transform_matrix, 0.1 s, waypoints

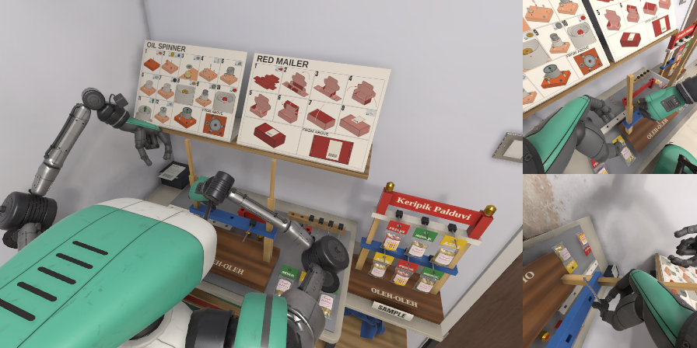R 481 11 254, 57 -16 -80, 24 97 -2, 6, tips 15 30 124, 16 58 126, 7 45 62, -10 42 56, -22 42 51. L 493 165 396, -30 -29 -91, -85 51 12, 44, tips 15 -17 125, 23 -77 126, 6 -76 126, -10 -40 66, -21 -39 60. Base. Camera -146 -213 841, 80 8 -59, 12 -99 3
right matrix: -0.782 0.245 0.573 0.481 0.183 0.969 -0.164 0.011 -0.596 -0.024 -0.803 0.254; gripper: 0.006; thumb: 0.015 0.030 0.124; index: 0.016 0.058 0.126; middle: 0.007 0.045 0.062; ring: -0.010 0.042 0.056; little: -0.022 0.042 0.051
left matrix: -0.429 -0.850 -0.304 0.493 -0.807 0.513 -0.295 0.165 0.407 0.119 -0.906 0.396; gripper: 0.044; thumb: 0.015 -0.017 0.125; index: 0.023 -0.077 0.126; middle: 0.006 -0.076 0.126; ring: -0.010 -0.040 0.066; little: -0.021 -0.039 0.060
base: 0.000 0.000 0.000

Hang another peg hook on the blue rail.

right matrix: -0.780 0.241 0.577 0.489 0.186 0.970 -0.154 0.018 -0.597 -0.013 -0.802 0.245; gripper: 0.000; thumb: 0.017 0.050 0.118; index: 0.019 0.040 0.119; little: -0.021 0.041 0.052
left matrix: -0.427 -0.853 -0.301 0.493 -0.809 0.509 -0.294 0.165 0.404 0.118 -0.907 0.396; thumb: 0.015 -0.018 0.125; little: -0.022 -0.039 0.059
